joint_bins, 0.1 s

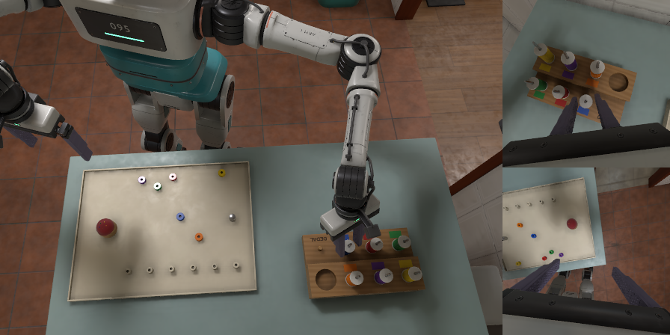R joints 111 22 -85 91 -70 102 -108, 435 -68 243, 0 0 -100, 0 -100 0, 128. L joints 100 87 -101 85 77 -74 -135, 452 642 80, 25 24 -94, 71 -70 1, 42. Torso joints 392. Base. Camera 691 455 1030, -37 -10 -92, -25 97 0

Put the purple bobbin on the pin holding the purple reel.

128 128 128 128 128 128 128 255 132 128 133 128 128 120 125 84 128 128 128 128
